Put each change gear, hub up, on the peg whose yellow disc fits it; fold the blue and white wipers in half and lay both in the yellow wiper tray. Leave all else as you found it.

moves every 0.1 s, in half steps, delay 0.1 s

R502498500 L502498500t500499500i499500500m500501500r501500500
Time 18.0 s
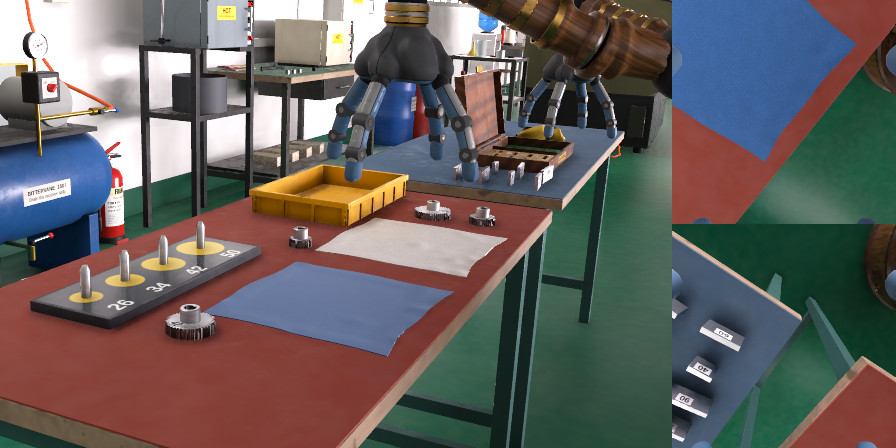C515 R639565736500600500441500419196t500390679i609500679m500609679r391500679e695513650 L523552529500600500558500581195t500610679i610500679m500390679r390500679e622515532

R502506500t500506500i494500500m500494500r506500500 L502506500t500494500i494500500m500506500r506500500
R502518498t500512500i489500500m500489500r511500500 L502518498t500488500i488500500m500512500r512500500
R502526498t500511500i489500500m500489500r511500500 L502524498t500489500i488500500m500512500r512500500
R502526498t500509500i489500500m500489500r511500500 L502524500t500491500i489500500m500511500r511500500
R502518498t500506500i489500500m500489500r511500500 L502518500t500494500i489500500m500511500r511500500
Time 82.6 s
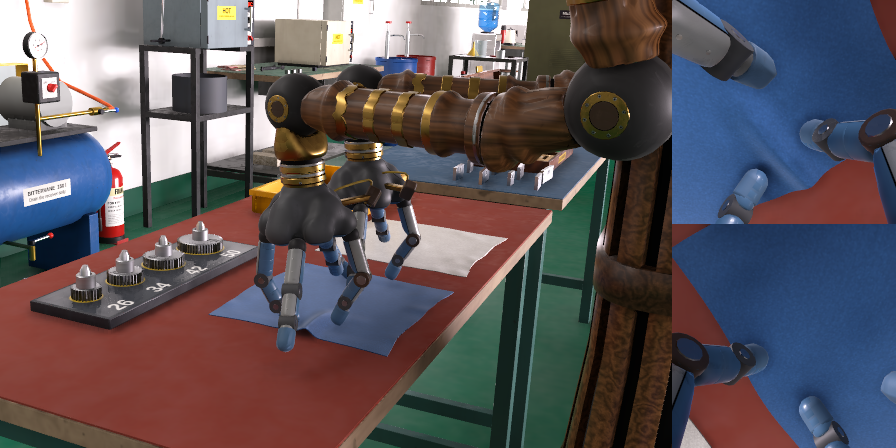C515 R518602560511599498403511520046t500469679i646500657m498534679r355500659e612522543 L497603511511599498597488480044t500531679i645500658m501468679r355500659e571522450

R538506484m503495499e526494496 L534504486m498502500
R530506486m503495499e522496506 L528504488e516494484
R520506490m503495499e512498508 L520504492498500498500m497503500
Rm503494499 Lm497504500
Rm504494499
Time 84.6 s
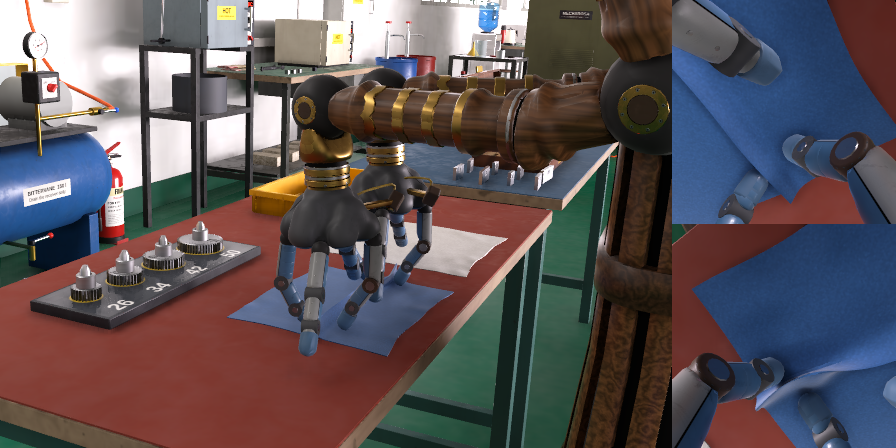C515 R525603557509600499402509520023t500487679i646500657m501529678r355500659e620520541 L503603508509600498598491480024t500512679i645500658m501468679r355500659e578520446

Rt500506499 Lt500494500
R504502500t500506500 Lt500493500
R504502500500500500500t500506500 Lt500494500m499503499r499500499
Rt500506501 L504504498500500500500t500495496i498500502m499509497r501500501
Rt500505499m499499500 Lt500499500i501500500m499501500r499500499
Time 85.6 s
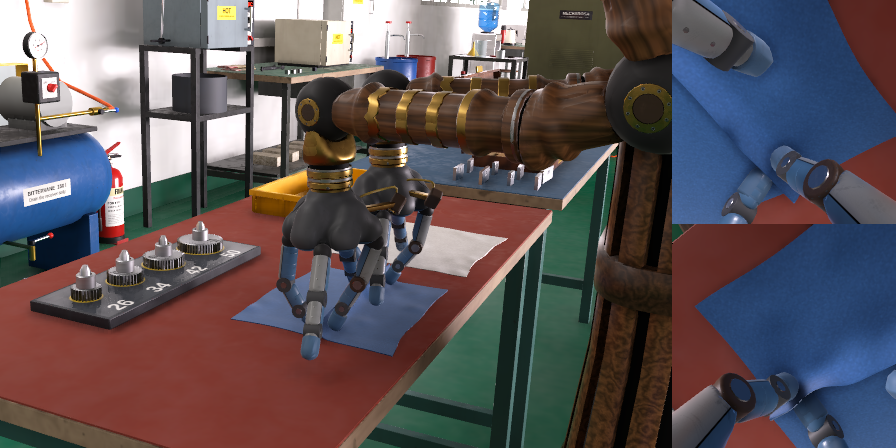C515 R525604557507600499402508520002t500502675i638500663m500523676r362500664e621520540 L503603508507600498598492480007t500500679i642500661m500473678r359500662e580519446

Ri492500505r508500506 Lt500497498i503500497m500502499r497500497
Ri492500505r508500505 Lt500493497i499500501m500507497r501500501
Ri492500505r506500504 Lt500492496i494500505m500511496r506500505
Ri493500504r503500502 Li492500506r508500506
Ri493500504r504500502 Li492500506r509500507
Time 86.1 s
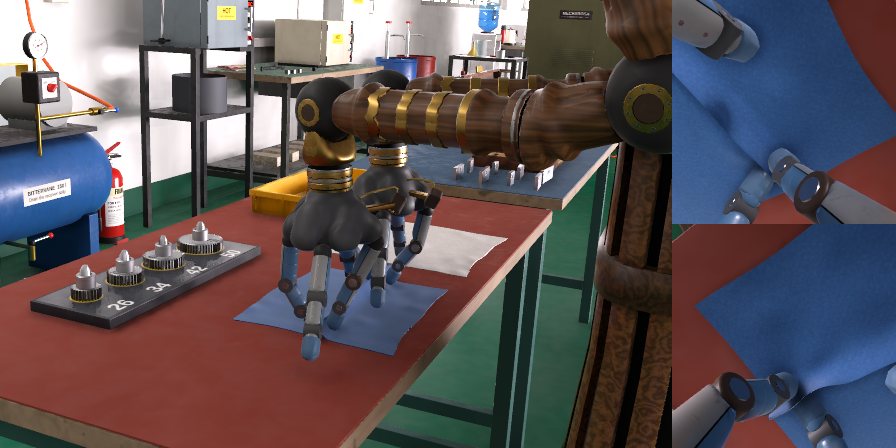C515 R525604557507600499402508520001t500502675i627500671m500522676r372500672e621520540 L503603508508600498598492480001t500496677i639500663m501476677r361500663e580519446

Ri493500504r503500501 Li493500505r507500505
Rr502500501 Li492500505r507500505
Ri495500503r504500502 Li493500504r504500503
Ri495500502r505500502 Li494500504r504500502
Rr504500502 Li493500504r501500500
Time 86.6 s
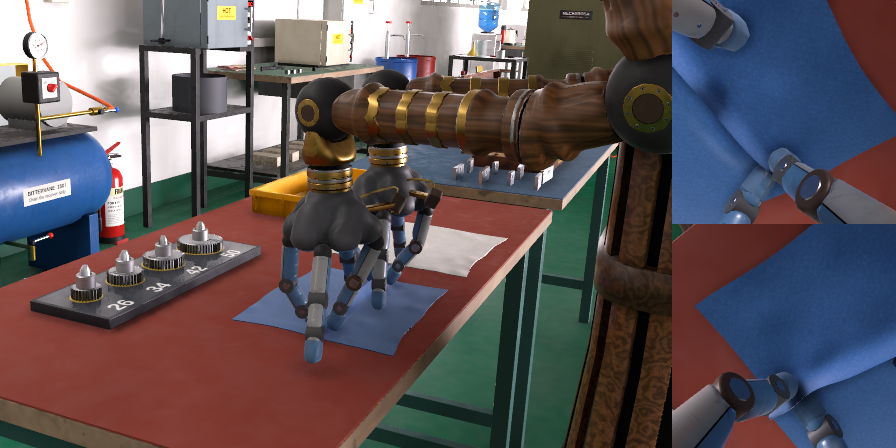C515 R525604557507600499402508520001t500502675i618500676m500522676r377500674e621520540 L503603508508600498598492480000t500497678i627500672m501477677r370500671e579519446

R502502500i498500501r503500501
Rr504500502 Li497500501
Li498500501
L502500502i497500501
Li496500502
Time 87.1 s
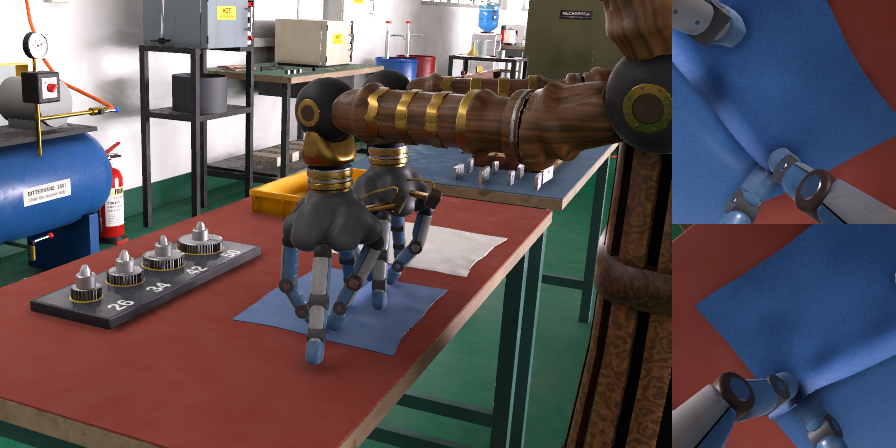C515 R525604557507600499402507520001t500501675i616500677m500522676r383500677e621520540 L503603508508600498598492480000t500497678i621500675m501477677r377500675e579519446

R502498498 L500496500
R502488498 L500486500i497500501
R502474500 L502472500500500502500
R502458500500500502500t500503499 L504456498500500504500
R502444500500500506500 L504446498502500506500i499500500
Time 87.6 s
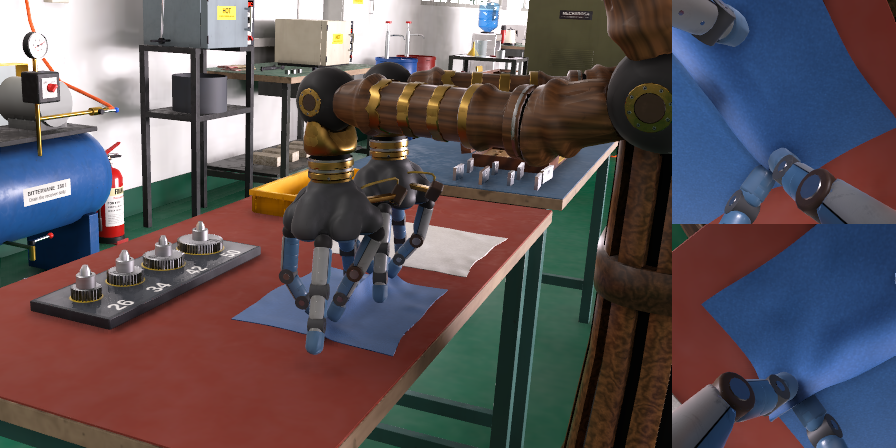C515 R525600557507600499402507520001t500502675i616500677m500522676r384500677e622520540 L503599508507600498598493480000t500497678i616500677m501477677r377500675e580519446

R502434500502500508500e522494504 L502436500502500508500e510496482
R502434498502500508500t500504499m500494497 L502432500500500508500e506498482
R502446498502500506500 L502446500500500506500
R500464500502500504500 L502464500500500504500
R500484500 L500484498
